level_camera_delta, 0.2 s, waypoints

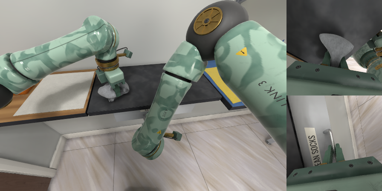R 68 443 246, 27 66 70, 11 70 -70, 12. L -111 307 297, 0 100 0, 57 0 -82, 19. Base. Head -8 48. Camera 1186, 0 74 67, 100 0 0

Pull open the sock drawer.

R501500500500500500488 L500499500500500500490 B500500500
